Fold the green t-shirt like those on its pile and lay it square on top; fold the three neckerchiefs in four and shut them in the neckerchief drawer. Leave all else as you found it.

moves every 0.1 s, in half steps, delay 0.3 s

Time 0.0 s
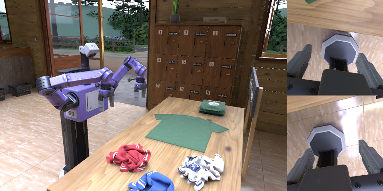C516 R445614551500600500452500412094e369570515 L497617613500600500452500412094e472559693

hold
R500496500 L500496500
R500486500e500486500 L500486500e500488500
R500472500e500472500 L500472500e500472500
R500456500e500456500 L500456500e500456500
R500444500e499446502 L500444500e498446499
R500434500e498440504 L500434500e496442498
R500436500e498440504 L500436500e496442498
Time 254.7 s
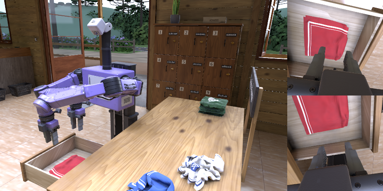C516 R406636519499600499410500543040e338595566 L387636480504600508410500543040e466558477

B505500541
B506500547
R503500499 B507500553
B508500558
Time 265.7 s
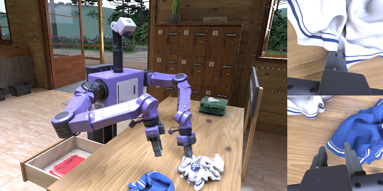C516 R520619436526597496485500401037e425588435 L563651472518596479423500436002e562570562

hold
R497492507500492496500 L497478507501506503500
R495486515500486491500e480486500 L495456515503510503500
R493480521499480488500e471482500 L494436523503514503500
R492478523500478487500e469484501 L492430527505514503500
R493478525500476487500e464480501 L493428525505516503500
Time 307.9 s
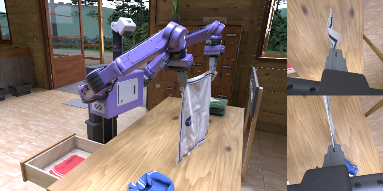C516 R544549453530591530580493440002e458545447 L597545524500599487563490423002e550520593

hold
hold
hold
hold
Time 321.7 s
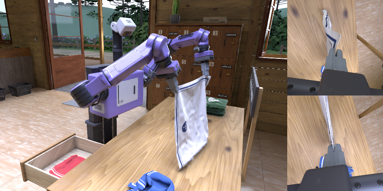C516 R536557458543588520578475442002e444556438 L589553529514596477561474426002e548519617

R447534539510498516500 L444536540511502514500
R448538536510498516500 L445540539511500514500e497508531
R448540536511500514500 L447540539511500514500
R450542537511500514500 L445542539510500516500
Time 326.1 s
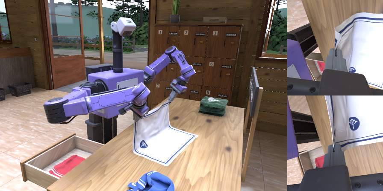C516 R495605489493582557572544446002e418573435 L547602560459589518557540429002e556532631

R540550470502500505500 L545550468e531522448
R540548470 L545550468501500503500
R542550471503500503500 L546550466503500503500
R542548471503500503500 L546550466503500503500
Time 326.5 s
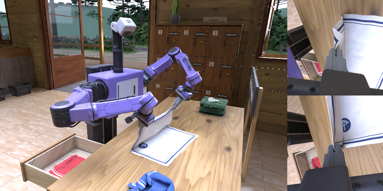C516 R502614483491580559571547447002e425576434 L556611554456588520556544429002e562534620

R539548472503502503500 L544550467503500503500
R536546475503502503500e536522503 L540550470503500503500
R532544477503502503500e533524504 L536548475
R530542478503500503500e535522505 L532546477501500503500
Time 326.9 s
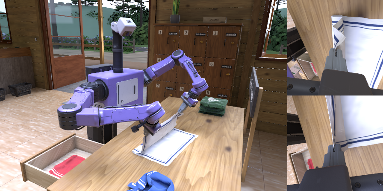C516 R509622479489579560570549448002e432579434 L563619548454586521555546430002e566538610

R527542479e531520505 L531546477501500503500
R527542479503500503500e532520506 L530546478502500505500
R527542479 L530546478
R529540480502500505500 L530546478503500503500
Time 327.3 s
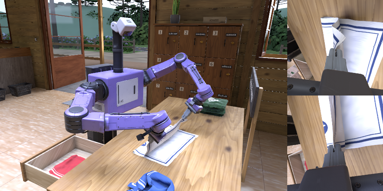C516 R514629475488578562569552449002e437583435 L569627544453585522554548431002e569543603

R529540480 L530546478503500503500e512542459
R529540480503500503500 L532546479503500503500e510544458
R527540479503500503500 L532544479503500503500e509546460
R524536482 L527540479
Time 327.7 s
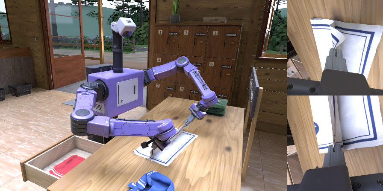C516 R519636471486576563567554450002e443585436 L573634540450584523553550431002e571549595

R520532485500500504500 L522536481501498503500
R519526487 L518534484500498504500
R517524486498498504500 L517532488
R519522487498498504500 L517532488498498504500
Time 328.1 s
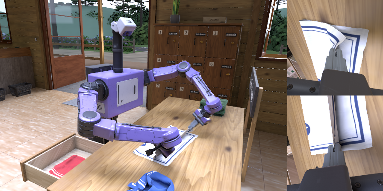C516 R522641469484575564567556451002e447587437 L578640537449582525552552432002e572554590

R519524487500498504500 L517530486498498504500
R517524488500498504500 L517530486
R517522488 L516528485500498504500
R510516492 L511520490
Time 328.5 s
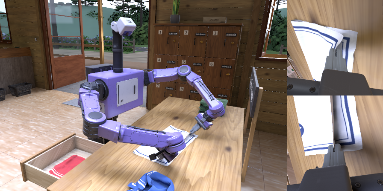C516 R525645466482575564566557451002e452589439 L580645535447581524551553433002e572560586

R507508494499500502500
hold
R500500500
hold
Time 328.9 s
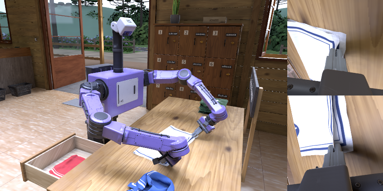C516 R528648464480575564565558452002e457590441 L583649533445580523551554433002e572565582

L500502500
R502500501 L502500501
R503498503 L503498503
R505494504500500500512 L504496506500500500512
R503492503 L502494505
R503486497500500500518 L506488501500500500518
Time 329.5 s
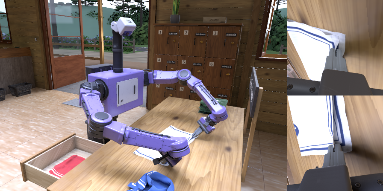C516 R528649464480575563565559451002e458590441 L583650533445580523551554433002e572566581

R503480488e500498500 L511478496
R506468477500500500506 L519466491500500500506
R510454469 L527450488
R511452472 L525450489
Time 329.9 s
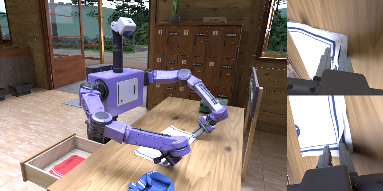C516 R529647465480575563565559451020e458589441 L584648533445580523551554433020e572565582

R507466481 L516464494
hold
L503494499
R500498500
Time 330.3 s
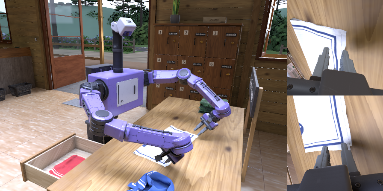C516 R530641461480575563565559451026e459587441 L587642532445580523551554433026e571564580

hold
R499498502497502501506 L500498500498502499506
R497490512490508502500 L497490497492510494500
R494482522481518507506 L495482491484520491506e502474525
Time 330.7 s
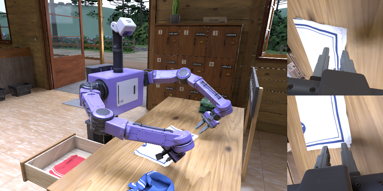C516 R530639459480575563565559451026e460586441 L588640531445580523551554433026e571564580

R493474530475524511500 L492474488476528489500
R491472533473528512507 L491470487475532488507
R491470533471528511500 L492468488473532487500
R491472533471528511505 L491468485473532487506
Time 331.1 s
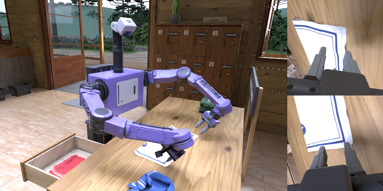C516 R530638461481577561562557447038e458585440 L588639531447582523549551429038e571562581

R492472532471528511500e485466493 L491470485473532487500
R490472535471528511505e492470494 L490472484473534487504
R490482550472534509500 L481482478478536490500
R489494567474538508504 L471492471483536490504
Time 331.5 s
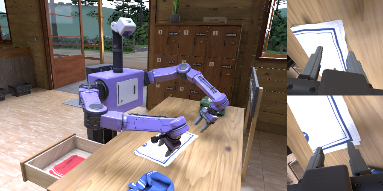C516 R529633467485586549547550427050e453577438 L586634528458589518536535413051e571555588

R489504581476542504500 L463504465486538492500e498498490
R489508585477544503504 L458506461486538492504e499502488
R489510587478546501500 L458508461488538492500
R489508587478546501504 L458508461488538492505
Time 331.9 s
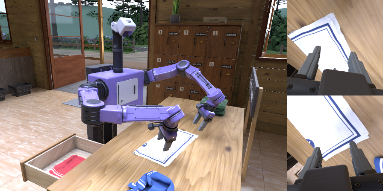C516 R527631474487591539532541414059e452574437 L584631526465593514522523405059e571552590

R487508586478546501500e525474512 L458510461488538492500
R487508586477546503505e538472518 L458510461486538492504
R487508586477546503500 L459510459486538492500
R487508586477546503504 L459508459486538492504
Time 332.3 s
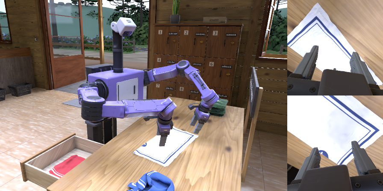C516 R526632489495596527505527404067e454569438 L577632519474595514499515401068e570552587

R485508586477546503500 L458508461488538492500
R485508586478546501504 L457508460488538492504e495506478
R485508586478546501500 L457508458489538491500e495508478
R486510584479544502500 L459510459486538492503
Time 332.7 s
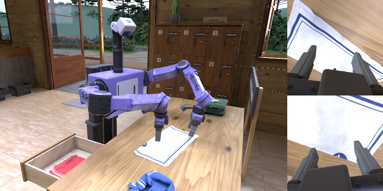C516 R524633501499599516483516403076e460565441 L571634513480597513481509402076e570552584

R493518574484540501500e567470564 L466518464488536492500
R503526561491534500504 L472526470490534493500
R510534551496528498500 L478534472492532494500
R512536545499524497500 L481536474492528494500
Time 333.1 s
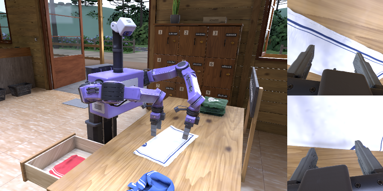C516 R522635517500600502456502410080e475554453 L563635506488599509459503409083e568554580

R509526533499516497500 L487526481493520497500
hold
L497504497498504499500
hold
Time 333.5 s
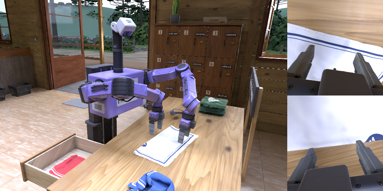C516 R523640524501600499444499417084e481554459 L560640502492599507445501417083e568556577

L500500500
hold
hold
hold
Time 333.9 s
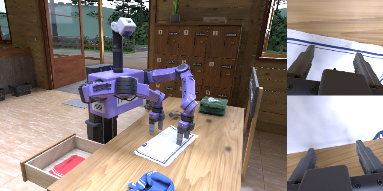C516 R524641527501600498440499420084e483554461 L559642500493600505441500419083e568557576

R500500500
hold
hold
R500518500 L502516501501500503500
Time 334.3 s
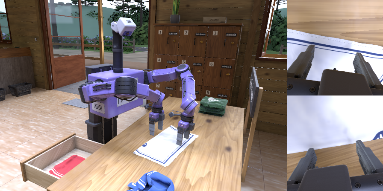C516 R524641527501600499441500420084e483555461 L559642501493600505441500419083e568557576

R500534500e509524500 L503532499504500506500
R498548499e511532501 L503548497506500507500
R498550499e511532501 L502552496507500508500
R498544499e510528502 L502544496
R497532501 L500530500503500503500
R499524502 L500522500
